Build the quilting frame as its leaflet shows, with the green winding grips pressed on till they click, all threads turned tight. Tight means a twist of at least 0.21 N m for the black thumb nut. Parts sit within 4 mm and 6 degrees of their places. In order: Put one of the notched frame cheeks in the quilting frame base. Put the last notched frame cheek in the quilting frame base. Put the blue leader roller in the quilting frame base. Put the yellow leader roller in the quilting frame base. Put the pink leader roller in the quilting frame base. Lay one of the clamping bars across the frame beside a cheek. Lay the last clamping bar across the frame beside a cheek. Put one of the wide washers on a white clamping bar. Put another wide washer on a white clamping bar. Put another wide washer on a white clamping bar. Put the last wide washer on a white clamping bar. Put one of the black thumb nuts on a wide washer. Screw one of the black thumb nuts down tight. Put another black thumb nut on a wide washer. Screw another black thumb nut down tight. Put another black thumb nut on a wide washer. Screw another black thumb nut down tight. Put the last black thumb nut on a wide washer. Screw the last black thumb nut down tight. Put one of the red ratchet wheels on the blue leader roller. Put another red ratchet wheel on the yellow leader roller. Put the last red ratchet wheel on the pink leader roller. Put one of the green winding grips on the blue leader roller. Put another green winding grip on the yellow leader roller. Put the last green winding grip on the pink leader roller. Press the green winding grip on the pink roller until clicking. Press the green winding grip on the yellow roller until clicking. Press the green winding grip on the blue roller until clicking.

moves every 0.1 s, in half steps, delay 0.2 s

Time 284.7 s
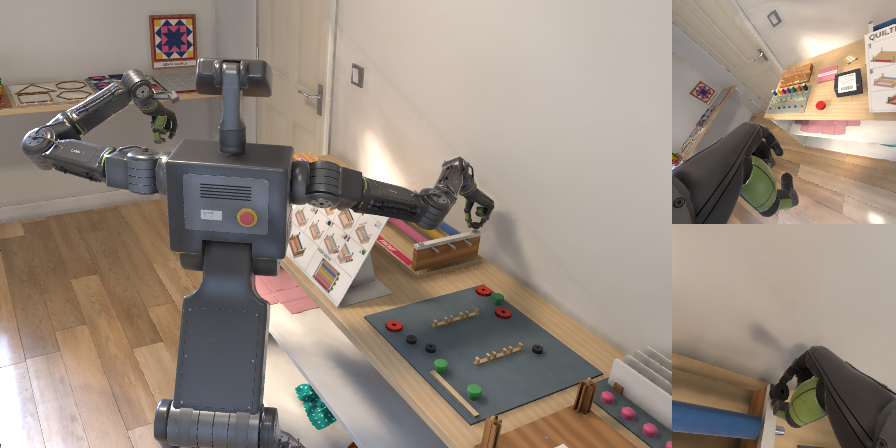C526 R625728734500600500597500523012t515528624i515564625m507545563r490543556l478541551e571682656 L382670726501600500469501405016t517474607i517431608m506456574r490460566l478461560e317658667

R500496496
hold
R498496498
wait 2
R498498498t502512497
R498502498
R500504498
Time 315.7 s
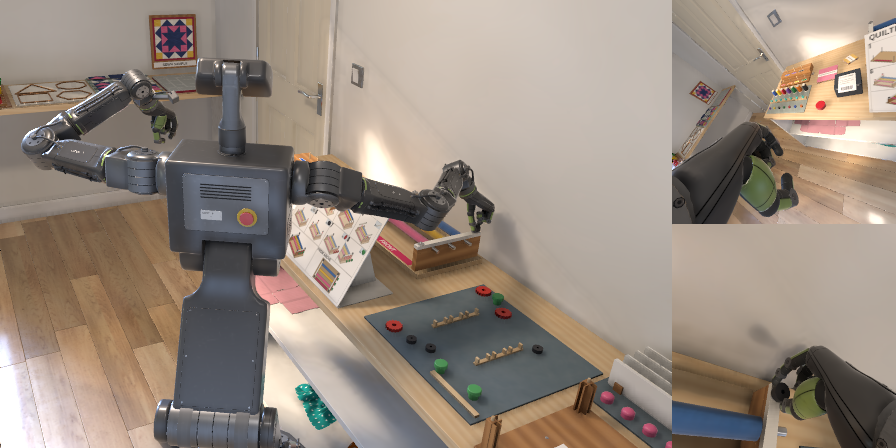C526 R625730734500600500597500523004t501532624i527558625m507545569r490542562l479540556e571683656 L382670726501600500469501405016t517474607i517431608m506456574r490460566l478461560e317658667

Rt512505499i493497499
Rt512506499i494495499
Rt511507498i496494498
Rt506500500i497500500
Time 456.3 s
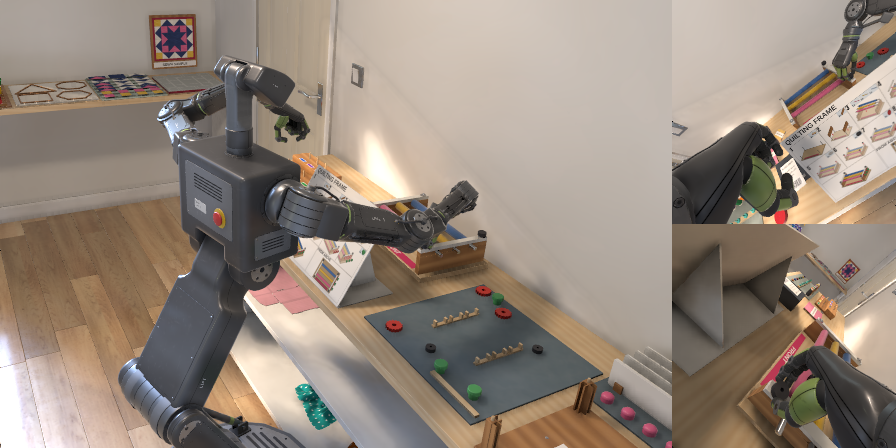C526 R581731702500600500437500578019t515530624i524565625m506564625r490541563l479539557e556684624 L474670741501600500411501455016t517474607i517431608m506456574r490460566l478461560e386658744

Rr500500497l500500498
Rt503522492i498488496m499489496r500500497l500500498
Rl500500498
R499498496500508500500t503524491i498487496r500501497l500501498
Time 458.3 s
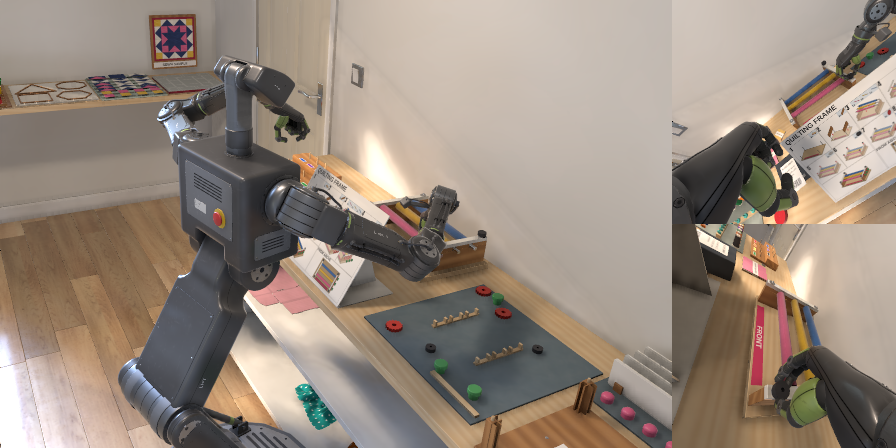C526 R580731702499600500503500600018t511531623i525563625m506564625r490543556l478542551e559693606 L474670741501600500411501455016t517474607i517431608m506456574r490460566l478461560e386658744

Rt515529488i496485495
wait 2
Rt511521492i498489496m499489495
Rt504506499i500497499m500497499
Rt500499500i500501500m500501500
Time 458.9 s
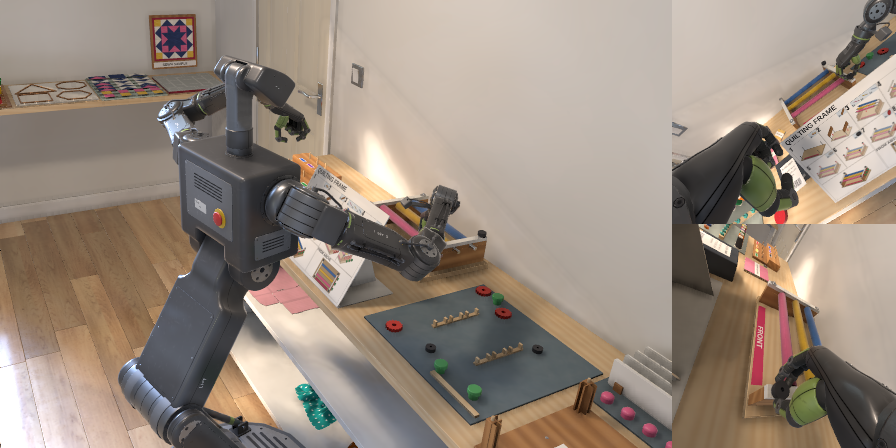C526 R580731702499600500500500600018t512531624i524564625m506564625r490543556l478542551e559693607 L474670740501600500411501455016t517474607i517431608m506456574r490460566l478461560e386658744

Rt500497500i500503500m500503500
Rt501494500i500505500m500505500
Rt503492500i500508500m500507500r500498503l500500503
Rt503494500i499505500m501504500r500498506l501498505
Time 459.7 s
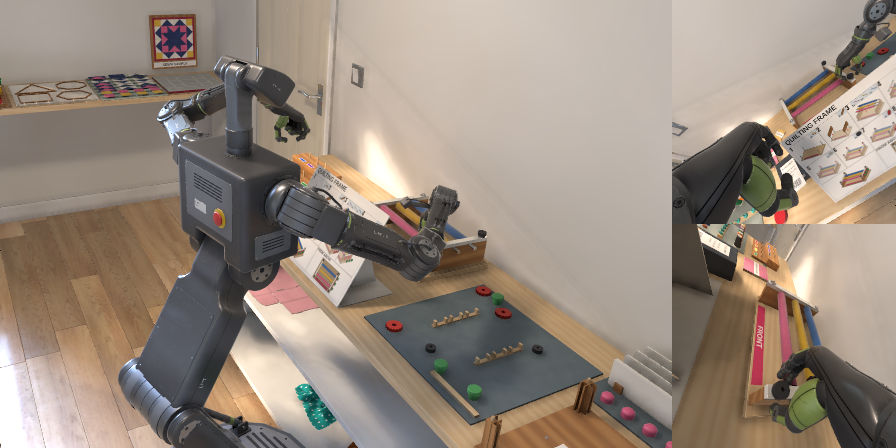C526 R580731701499600500501500600035t514522624i524572625m507571625r490541561l478540555e559693607 L474670740501600500411501455016t517474607i517431608m506456574r490460566l478461560e386658744

Rr500500502l500500502
Rr500500502
R500494497t501500500r500500502
R500484497
R500472497r500500501
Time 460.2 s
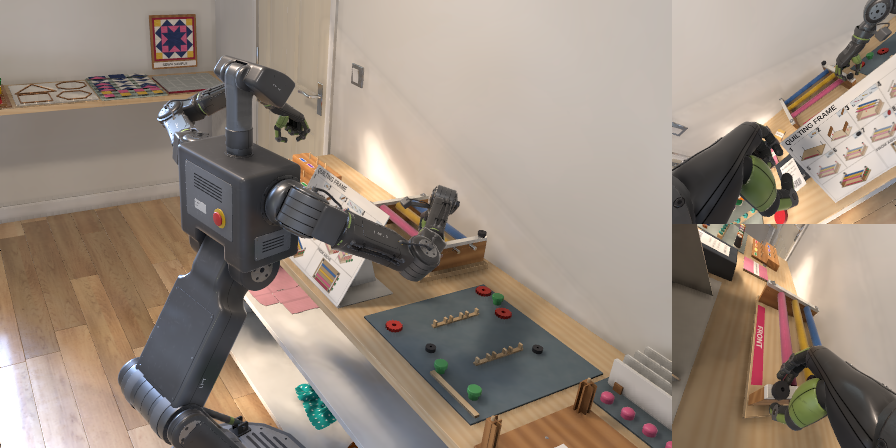C526 R580731701499600500501500600034t514522625i524571625m507571625r490541565l479539559e559693607 L474670740501600500411501455016t517474607i517431608m506456574r490460566l478461560e386658744

R500468497
R500472497
R497484497
hold
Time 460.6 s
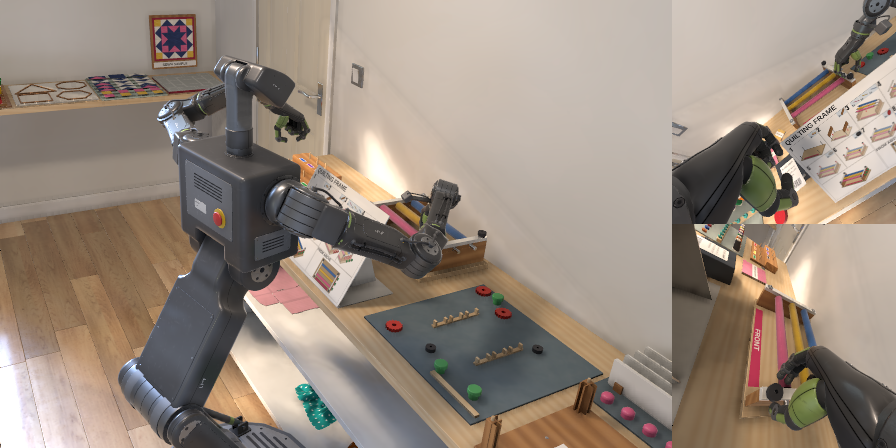C526 R580725701499600500501500600034t515522625i524571625m507571625r490541565l479539559e560691607 L474670740501600500411501455016t517474607i517431608m506456574r490460566l478461560e386658744

R500498497
hold
Ri500501500
Rt500496501i500506502m499495497
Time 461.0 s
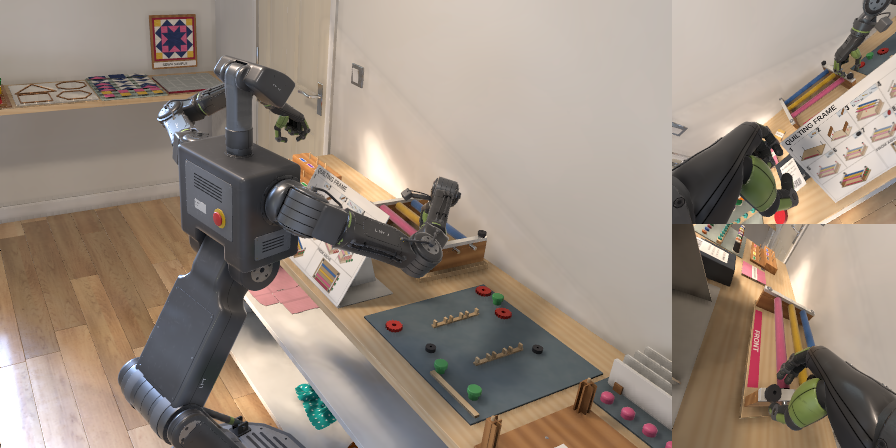C526 R580725701499600500501500600034t515522625i524571625m507571625r490541565l479539559e560691607 L474670740501600500411501455016t517474607i517431608m506456574r490460566l478461560e386658744

Rt500485501i497518502m498483485
Rt500473500i494528500m499473465
Rt500471498i493527497m500480461
Rt500479497i494517496m501490467
Rm501498486
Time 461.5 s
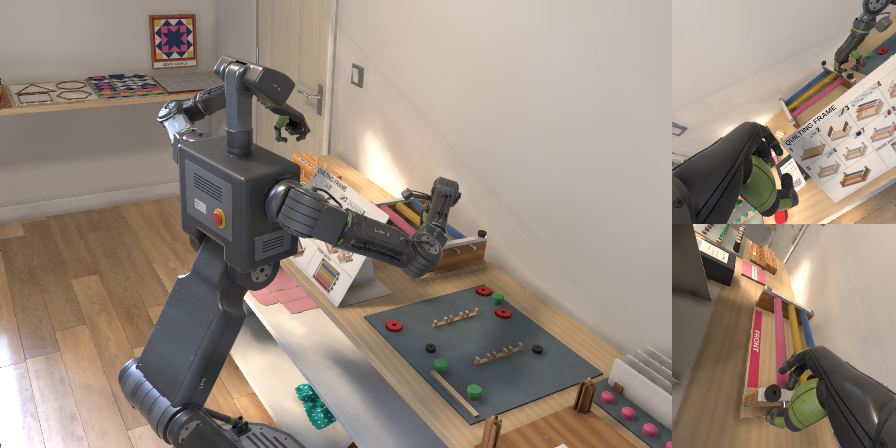C526 R580725701499600500501500600047t515509626i521588628m505553609r490541565l479539559e560691607 L474670740501600500411501455016t517474607i517431608m506456574r490460566l478461560e386658744

Rm501498493
Rm500500496
R500496492500498500500t500506501i500493501
R498486472500492500500t500511501i500488501
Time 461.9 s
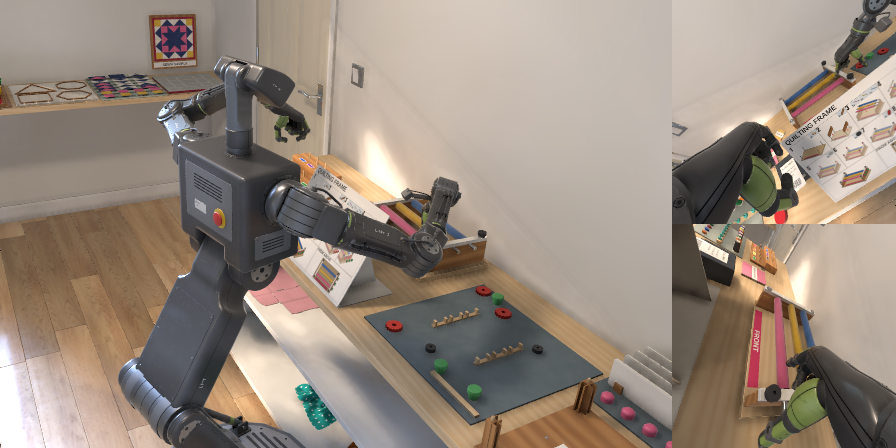C526 R580725701499600500501500600070t515488623i515603625m506543577r490541565l479539559e560691607 L474670740501600500411501455016t517474607i517431608m506456574r490460566l478461560e386658744

R496480446500484500500t500515501i500489500
R496486416501468499500t500513500
R496500394500452500500t500512500i500493499
R497518385501444501500t500513500i500489500
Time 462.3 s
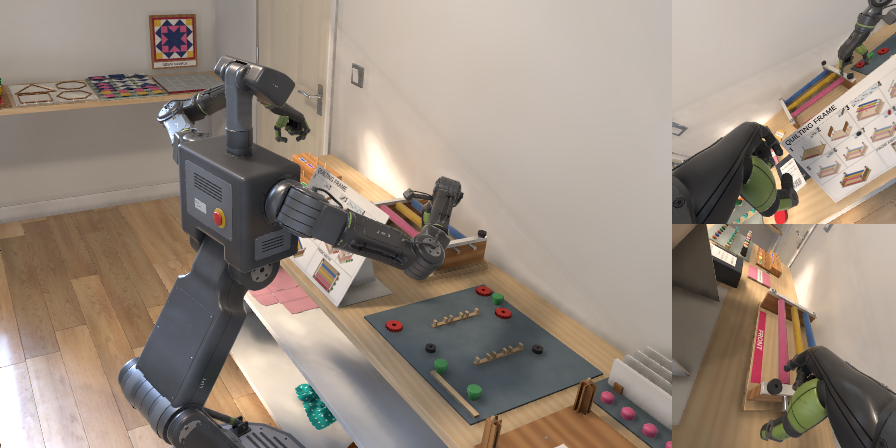C526 R580722694500600500491500600051t515501624i515590626m506544575r490541565l479539559e561691598 L474670741501600500411501455016t517474607i517431608m506456574r490460566l478461560e386658744

R495534387501440501500t500513500i500488500
R495542387499440501500t500501500i500497500
R495544389499442501500t500508499i500492499m500500499r500500499l500500499
R495542389500446500500t500502500i500495500m501500500r500500501l501500500
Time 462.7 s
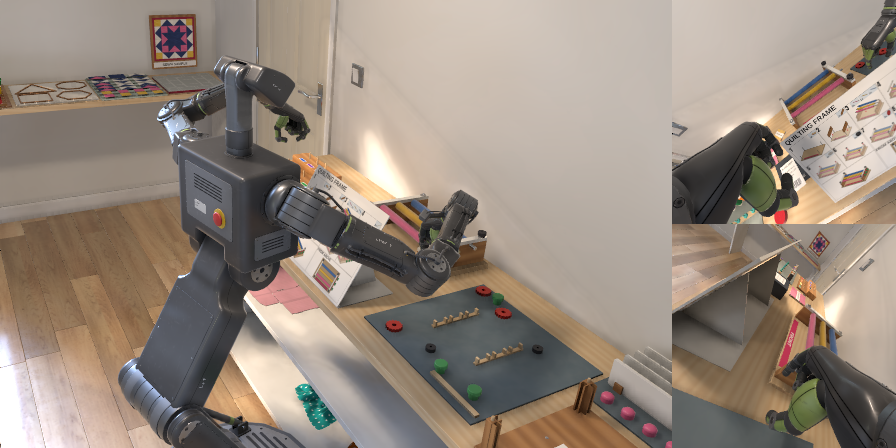C526 R579727670500600501452499588031t515516624i515579625m506544575r490541565l479539559e561692582 L474670740501600500411501455016t517474607i517431608m506456574r490460566l478461560e386658744

R495540387500448500500
R494536385499452501500t500502500i500497500r500500501
R494534382499456501500t501515497i501485497m500500498r500500498l500500498
R494532385500458500500t500501500i500498500m499500500r500499500l499500500
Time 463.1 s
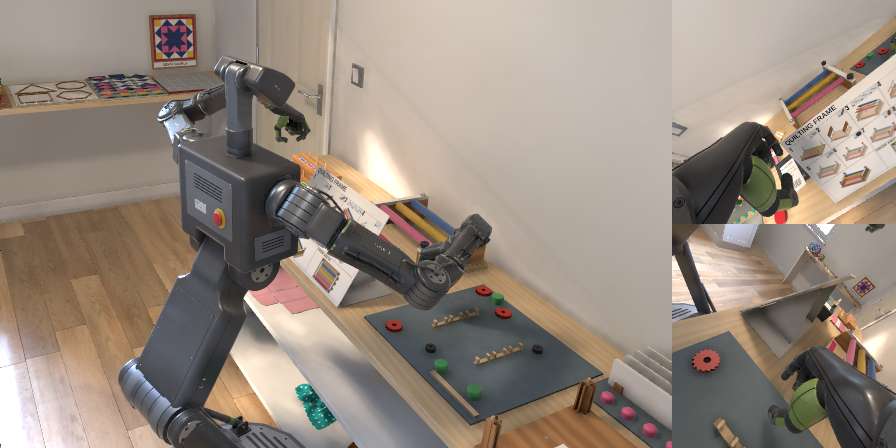C526 R578736646500600501422500562026t515518624i515574625m507544574r490541566l479539559e559692570 L474670740501600500411501455016t517474607i517431608m506456574r490460566l478461560e387658744

R492530387500462500500i500504501l500500501
R492530389497468500500r500500501e486474442
R493528397497474500500
R495528425500486500500i499501500
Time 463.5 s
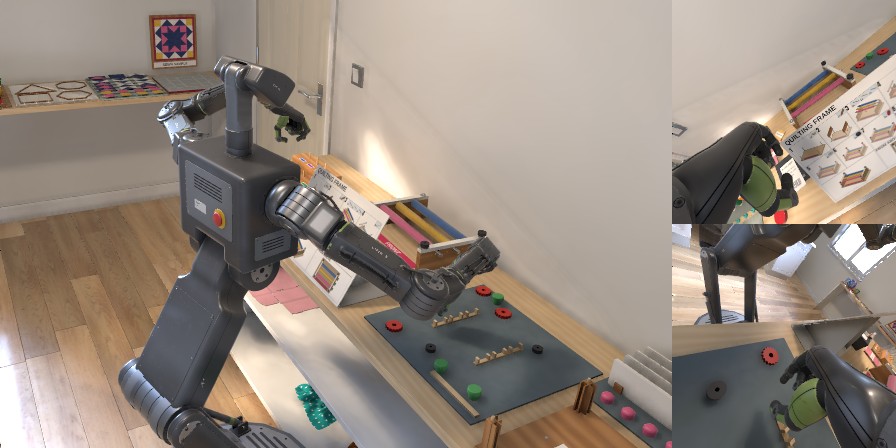C526 R577744621500600501407500537022t515521624i516572625m506544574r490540566l479539559e555688556 L474670740501600500411501455016t517474607i517431608m506456574r490460566l478461560e387658744

R496526452
R498516477
hold
hold
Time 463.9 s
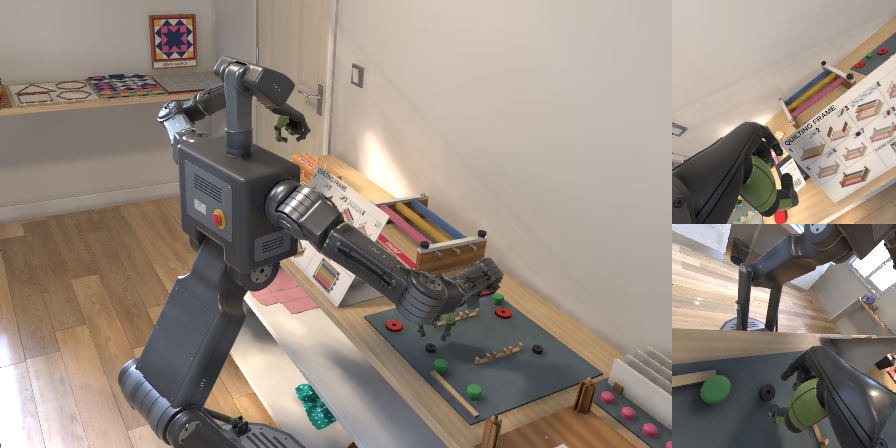C526 R576750606500600501404500528025t515519624i515574626m506544574r490540566l479539560e553685550 L474670740501600500411501455016t517474607i517431608m506456574r490460566l478461560e387658744

R497496500
hold
R497502497
R497508497499500501500
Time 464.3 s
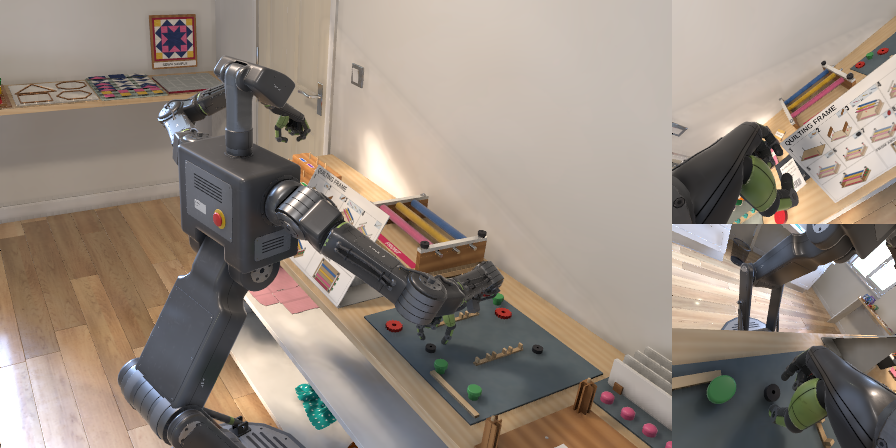C526 R576750606500600500404500528025t515519624i515574626m506544574r490540566l479539560e553685550 L474670740501600500411501455016t517474607i517431608m506456574r490460566l478461560e387658744

R496510498
R496508498
R496508498
R497508497
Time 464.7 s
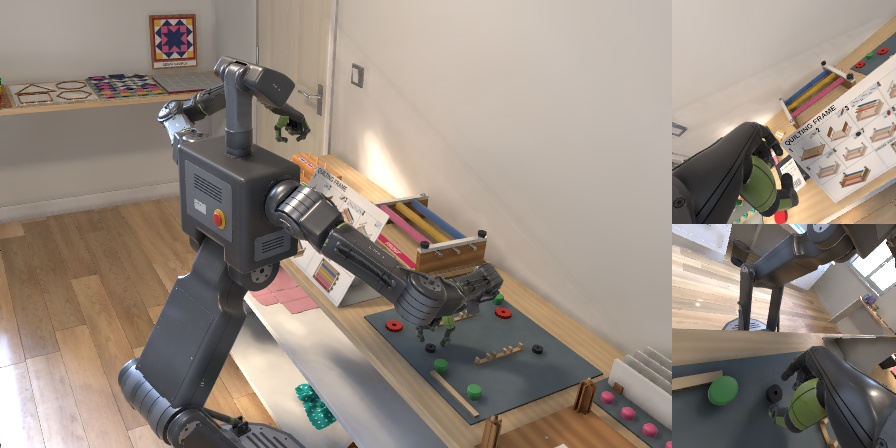C526 R576752606500600500404500528025t515519624i515574626m506544574r490540566l479539560e553686550 L474670740501600500411501455016t517474607i517431608m506456574r490460566l478461560e387658744

R497508497
R499508499
R497508500
R497508500
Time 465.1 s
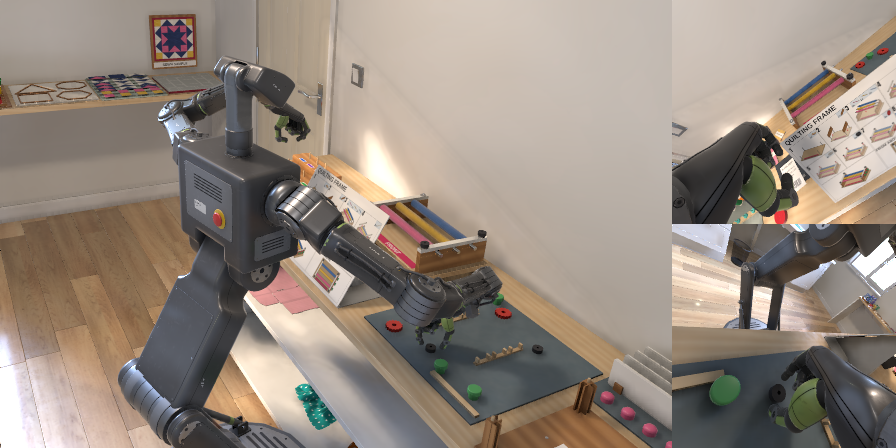C526 R575754606500600500404500528025t515519624i515574626m506544574r490540566l479539560e553687550 L474670740501600500411501455016t517474607i517431608m506456574r490460566l478461560e387658744

R499506499
R499506499
R499506499
R499508501
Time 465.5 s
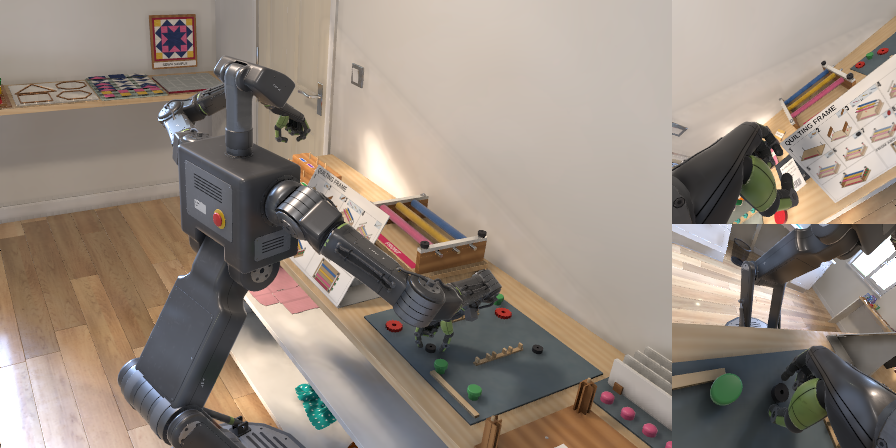C526 R575756606500600500404500528025t515519624i515574626m506544574r490540566l479539560e552688551 L474670740501600500411501455016t517474607i517431608m506456574r490460566l478461560e387658744

R499506501
R499498499
hold
Ri500501500
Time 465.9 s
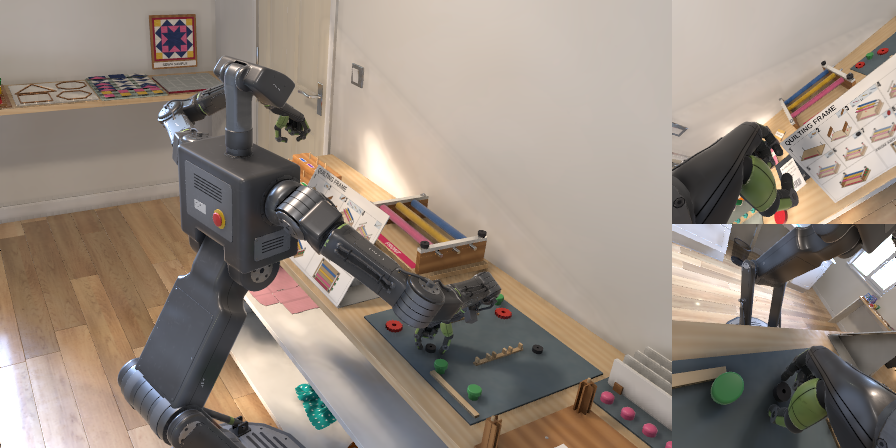C526 R575757606500600500404500528025t515519624i515574626m506544574r490540566l479539560e552688551 L474670740501600500411501455016t517474607i517431608m506456574r490460566l478461560e387658744

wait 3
R499496501t500503500i500497500
R500496503t500505500i500495500
R498494504t500505500i500494500
Rt500504500i500494500
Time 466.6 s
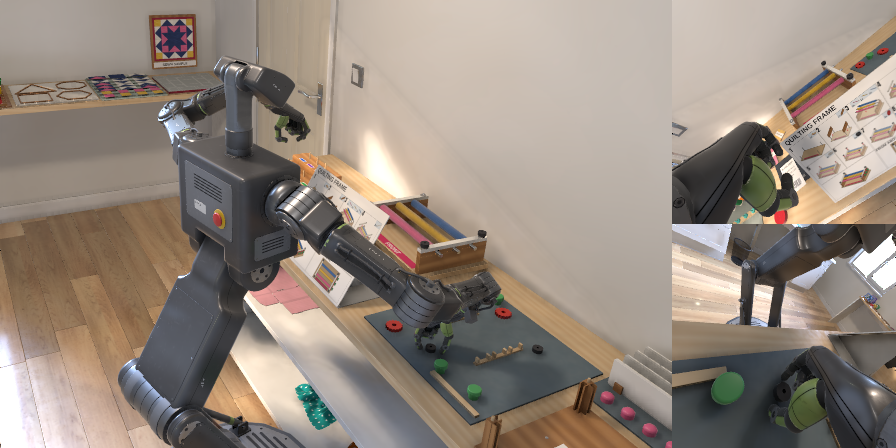C526 R575757606500600500404500528023t515520624i515573626m506544574r490540566l479539560e553688551 L474670740501600500411501455016t517474607i517431608m506456574r490460566l478461560e387658744

R499496501t500504500i500494500
Rt500504500i500494500
Rt500504500i500494500
Rt500503499i500496498l500500499
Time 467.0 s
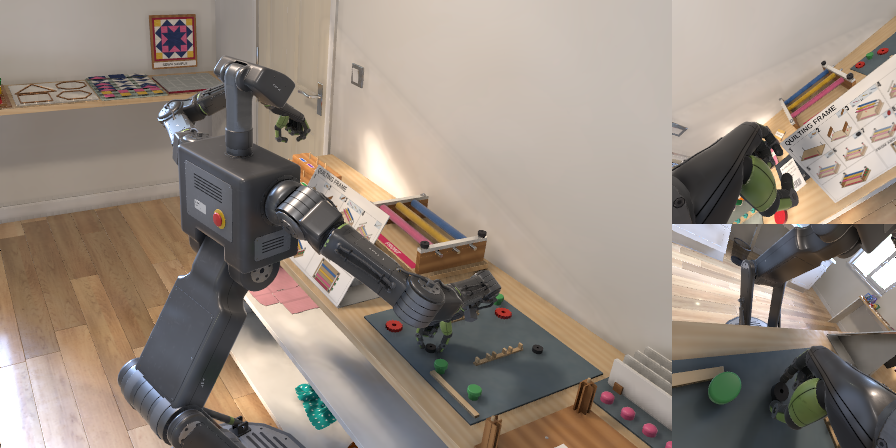C526 R575757607500600500404500528016t515525624i515567626m506544574r490540566l479539560e553688551 L474670740501600500411501455016t517474607i517431608m506456574r490460566l478461560e387658744

Rt500507498i501492497m500500498r500500498l500500498
Rt501512497i502489496m500500497r500500497l500500497
hold
R499498501m500500497r500500497l501500497
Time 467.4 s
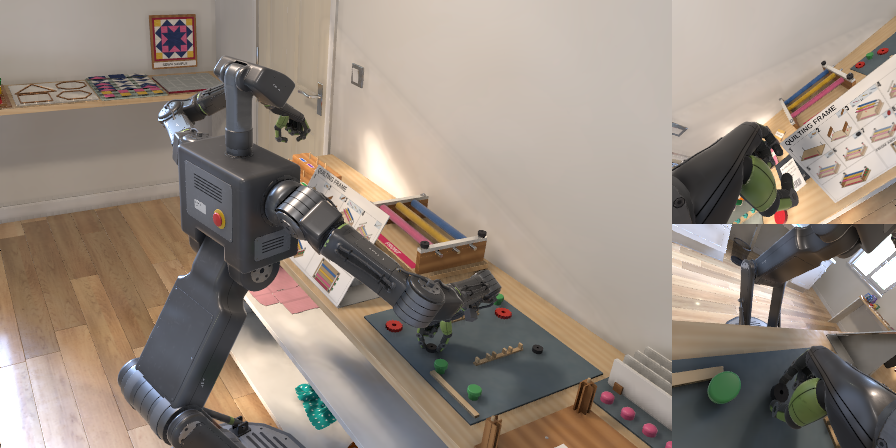C526 R576756607500600500404500528014t515526624i515564625m506544573r490540565l479539559e553688551 L474670740501600500411501455016t517474607i517431608m506456574r490460566l478461560e387658744

Rm500500497r500500497
Rm500500497l501501498
Rm500500497r500500497l500500498
hold
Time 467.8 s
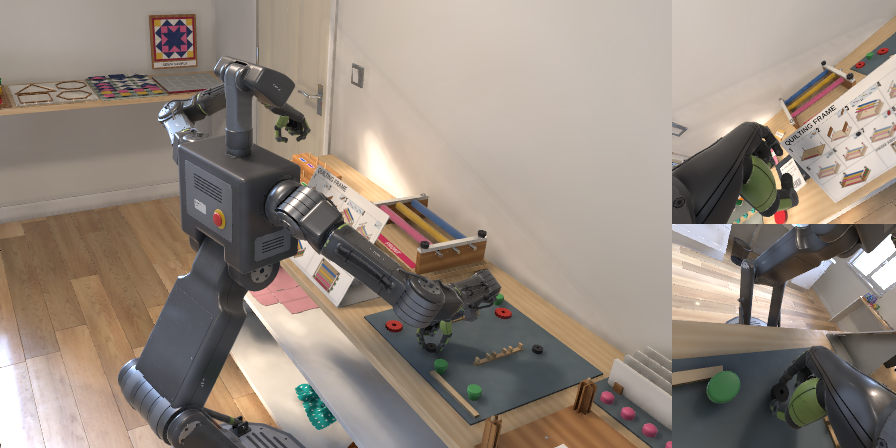C526 R576757607500600500404500528013t515526624i516564625m506544569r490540561l479539555e553688552 L474670740501600500411501455016t517474607i517431608m506456574r490460566l478461560e387658744

Rm500500497r500500497l500500498
hold
Rm500500497r499501498l500501498
hold
Rm500501498l500501499
Rm500501498r500501499l500501499
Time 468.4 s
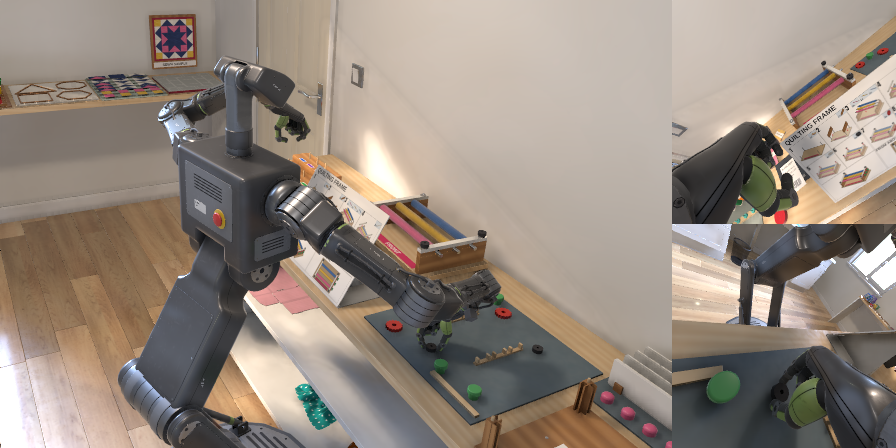C526 R576757607500600500404500528013t515527624i516564625m506544564r490541557l479541552e553688552 L474670740501600500411501455016t517474607i517431608m506456574r490460566l478461560e387658744

hold
R497486500
R497464500r500502499
R504448502500504500500
R513442507500516500500
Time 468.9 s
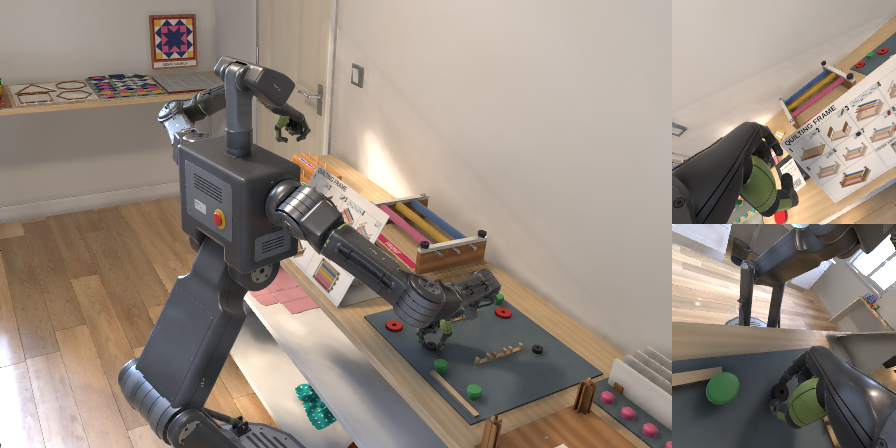C526 R576753607500600500404500528013t515527624i516564625m506545562r490542556l478541551e553687551 L474670740501600500411501455016t517474607i517431608m506456574r490460566l478461560e387658744

R532446522500532500500
R557454540500548500500
R576462555500558500500
R586466562499562499500
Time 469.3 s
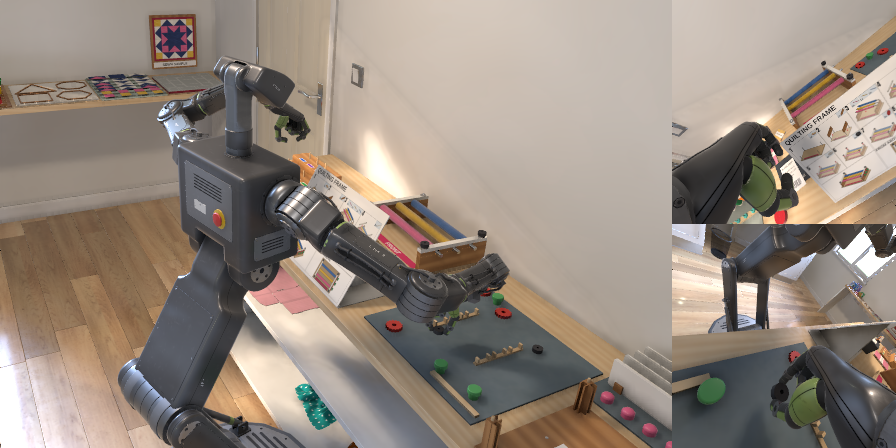C526 R583742612500600500413500549013t515527624i516564625m506545562r490543556l478541551e555685552 L474670740501600500411501455016t517474607i517431608m506456574r490460566l478461560e387658744

R586466565499562499500
R584464569500562497500
R581462572500564497500
R578460572500564497500e521486554
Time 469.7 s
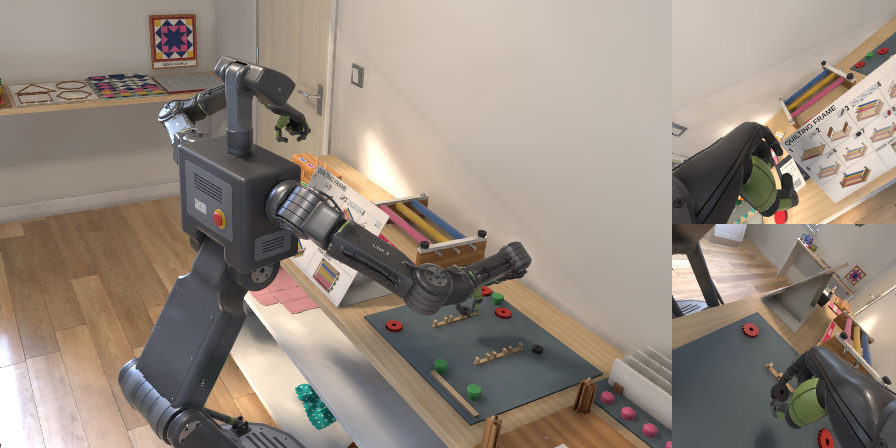C526 R602735626499600499444500583013t515527624i516564625m506545562r490543556l478541551e559686564 L475670740501600500411501455016t517474607i517431608m506456574r490460566l478461560e387658744

R575456575500564497500e520480553
R571452576500566497500
R561450577500564497500
R551448575500562497500
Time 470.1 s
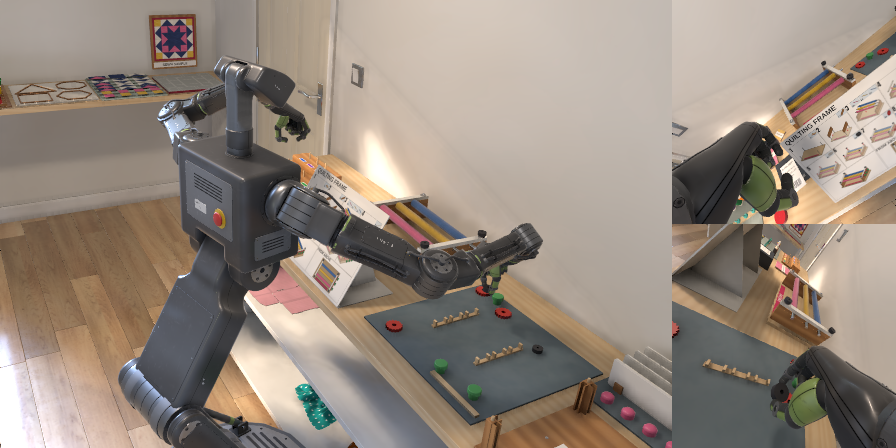C526 R618726642499600500489500599013t515527624i516564625m506545562r490543556l478541551e564683576 L474670740501600500411501455016t517474607i517431608m506456574r490460566l478461560e387658744

R536452565500552497500
R521462552500538497500
R509474533500522497500
R501488513
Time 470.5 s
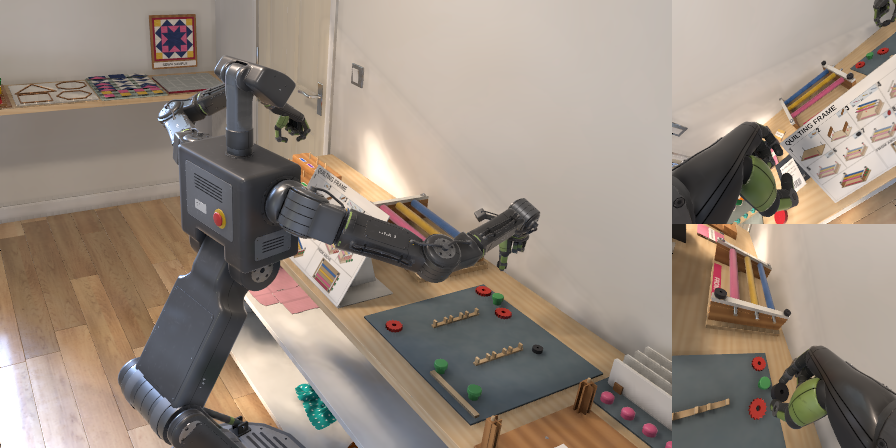C526 R627716656499600500527500596013t515527624i516564625m506545562r490543556l478541551e566679585 L474670740501600500411501455016t517474607i517431608m506456574r490460566l478461560e387658744

R499496501500502497500
hold
hold
Re503492500
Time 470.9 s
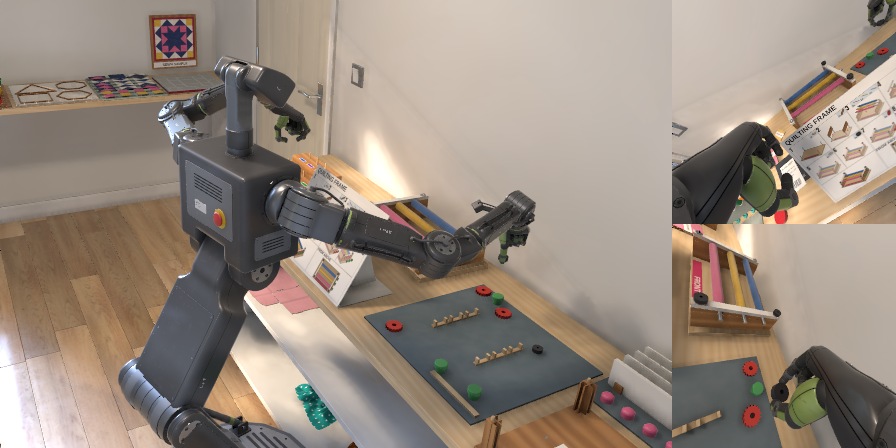C526 R628715658500600500531500595013t515527624i516564625m506545562r490543556l478541551e566679586 L474670740501600500411501455016t517474607i517431608m506456574r490460566l478461560e387658744

Re506480495
Re506474492
Re505474490
Rt502512497i500490498e506474495
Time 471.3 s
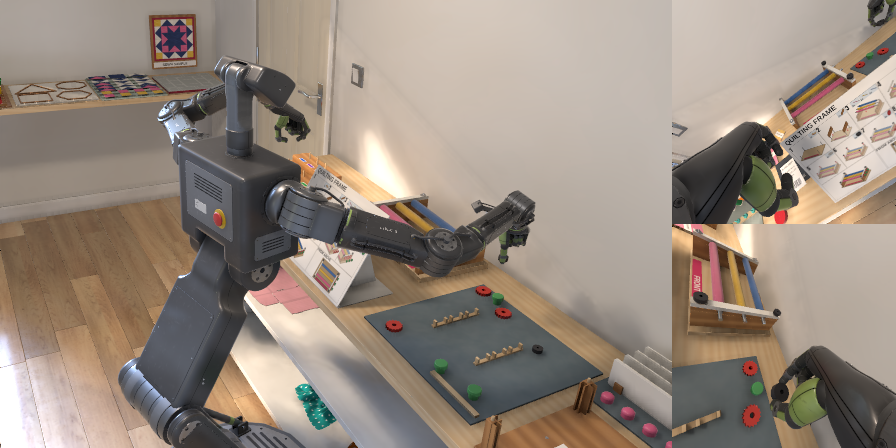C526 R628715658500600500531500595013t515527624i516564625m506545562r490543556l478541551e567675585 L474670740501600500411501455016t517474607i517431608m506456574r490460566l478461560e387658744

Re506474497
Re506470497
R497498500e504474499
Rt500510498i502488497e501480499
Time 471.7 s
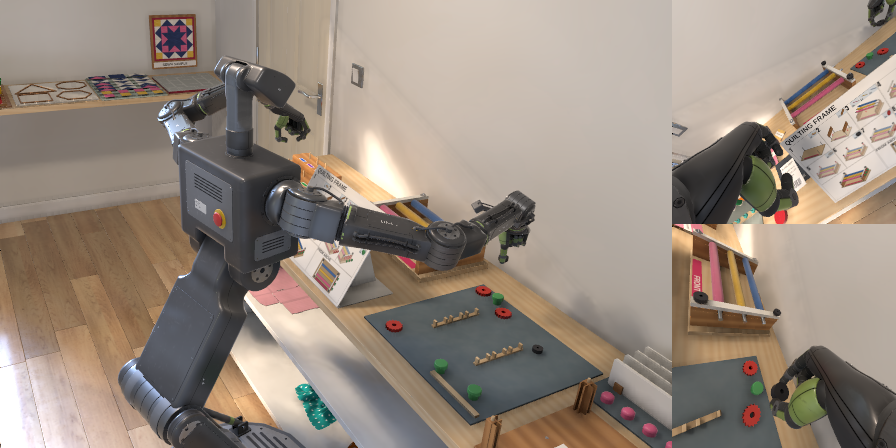C526 R628715658501600500531500595013t517528624i515565626m506545562r490543556l478541551e568669583 L474670740501600500411501455016t517474607i517431608m506456574r490460566l478461560e387658744

hold
hold
hold
B500500502
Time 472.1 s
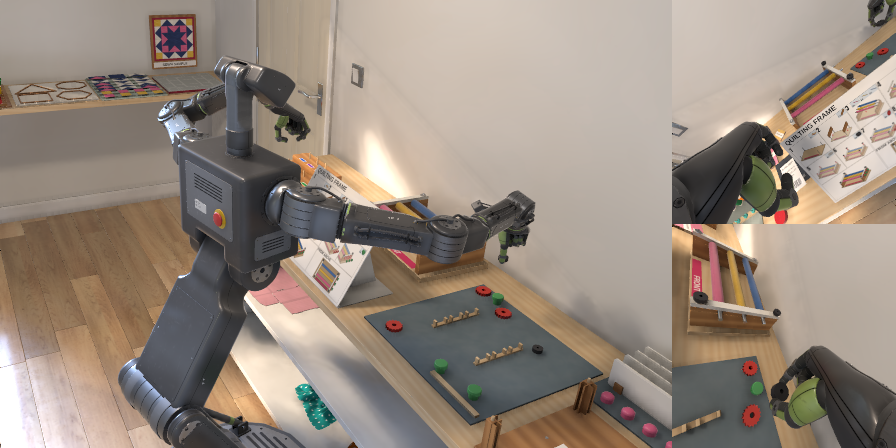C526 R628715658501600500531500595013t516527624i515565626m506545562r490543556l478541551e568667582 L474670740501600500411501455016t517474607i517431608m506456574r490460566l478461560e387658744

B500500509
B500500520
B500500531
B500500541
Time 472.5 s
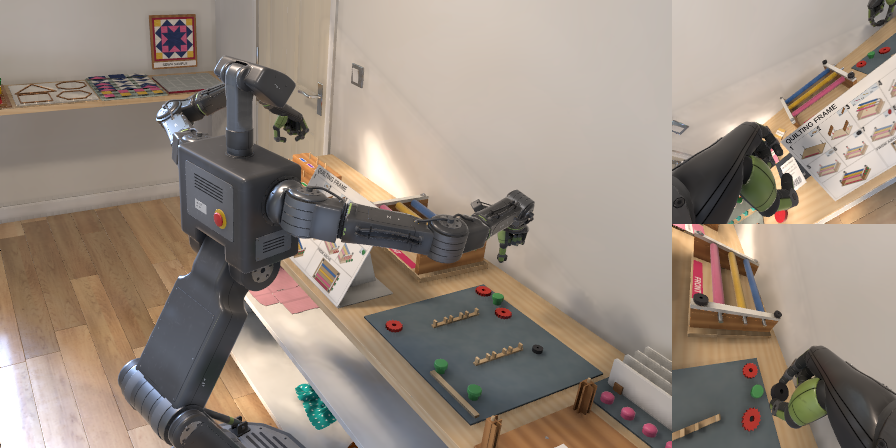C526 R627715663501600500528500596013t516527624i515565626m506545562r490543556l478541551e569667586 L471670741501600500412501452016t517474607i517431608m506456574r490460566l478461560e383658742

B500500550
B500500559
B500500566
Rt499510497 B500500571
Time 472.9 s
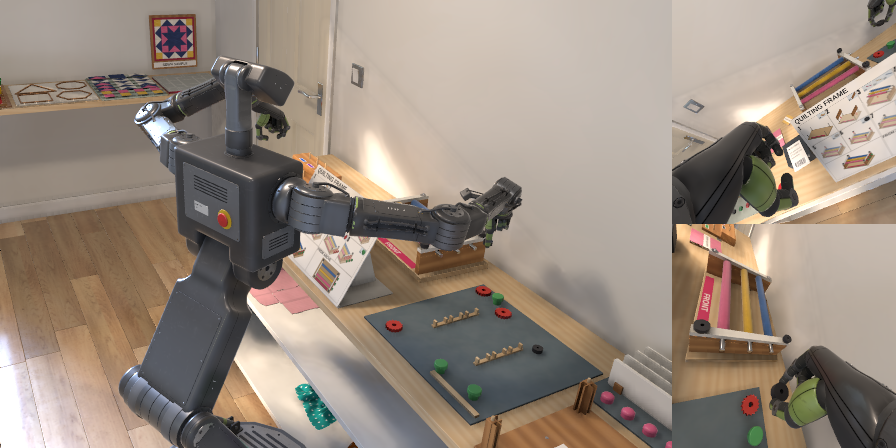C526 R619715689500600500514500599013t516527624i515565626m506545562r490543556l478541551e573667604 L453670743501600500420501440016t517474607i517431608m506456574r490460566l478461560e366658732

B500500575
B500501578
B500501580
B500500579
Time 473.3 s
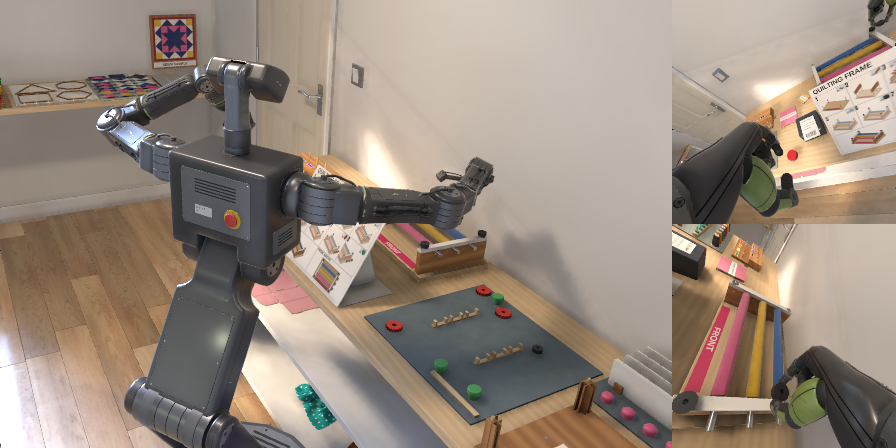C526 R599715727500600500492500600013t515527624i515565626m506545562r490543556l478541551e574667633 L426670742501600500436501424016t517474607i517431608m506456574r490460566l478461560e344658712

B499500576
B499500572
B500500568
B500500561
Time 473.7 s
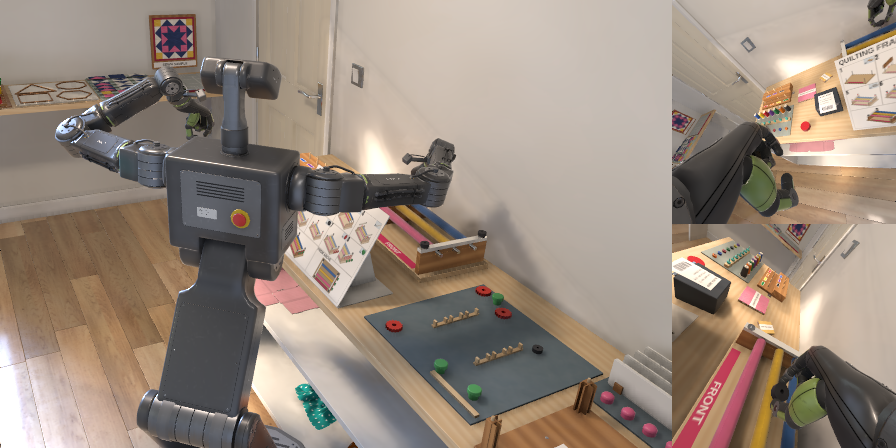C526 R571715759500600500469500595013t515527624i515565626m506545562r490543556l478541551e568667663 L399670735501600500455501411016t517474607i517431608m506456574r490460566l478461560e326658685

B500500553
B500500544
B500500534
B500500523
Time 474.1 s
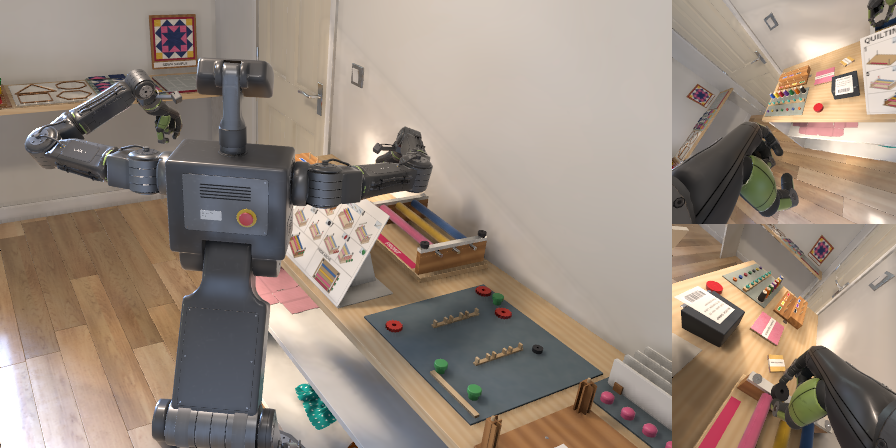C526 R549715777500600500455500589013t515527624i515565626m506545562r490543556l478541551e562667679 L383670726501600500469501405016t517474607i517431608m506456574r490460566l478461560e319658669

B500500512
hold
hold
hold
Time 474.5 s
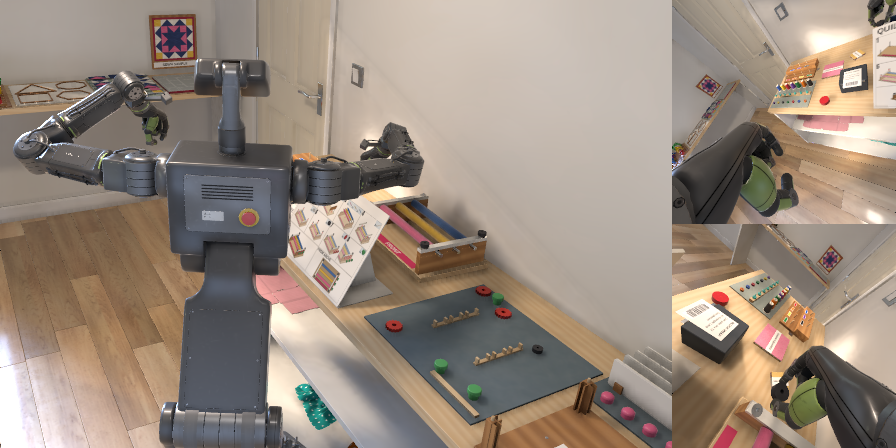C526 R540715783501600500450500586013t515527624i515565626m506545562r490543556l478541551e557667688 L376670722501600501475501403016t517474607i517431608m506456574r490460566l478461560e315658659

hold
hold
R511514491500502500500
R524532484500504500500
R524538484
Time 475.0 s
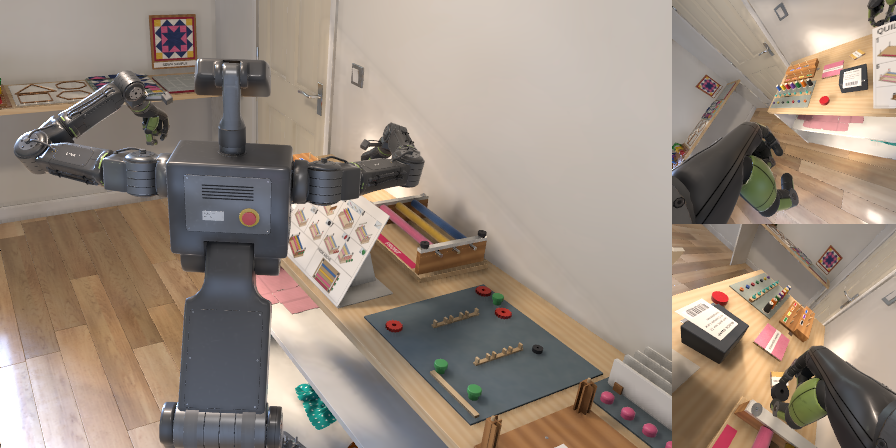C526 R540715782500600501450500586013t515527624i515565626m506545562r490543556l478541551e558667687 L377670722501600500475501403016t517474607i517431608m506456574r490460566l478461560e316658659

R517534487500502502500
R509520493500502500500
R502506496
hold
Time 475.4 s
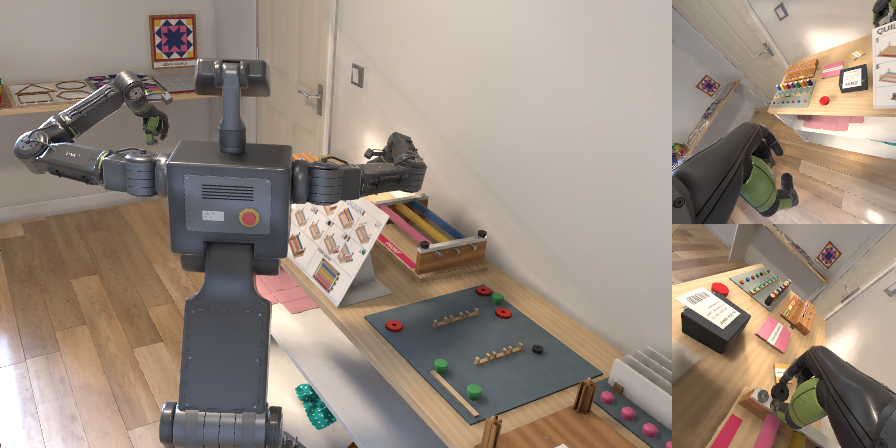C526 R545724780500600500452500588013t515527624i515565626m506545562r490543556l478541551e559670685 L377670722501600500474501403016t517474607i517431608m506456574r490460566l478461560e316658659

hold
hold
hold
R500496498
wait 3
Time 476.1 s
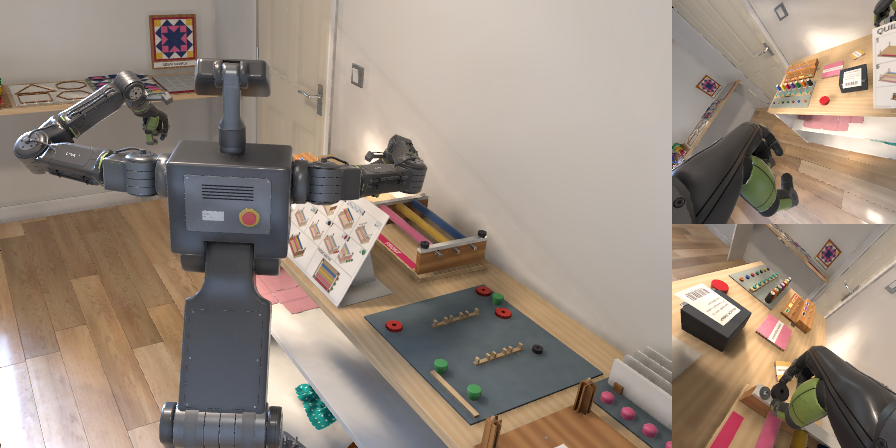C526 R545724780500600500452500588013t515527624i515565626m506545562r490543556l478541551e559670685 L377670722501600500475501403016t517474607i517431608m506456574r490460566l478461560e316658659

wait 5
R493504493
R487510489
R487514489
R491514493
R496510496
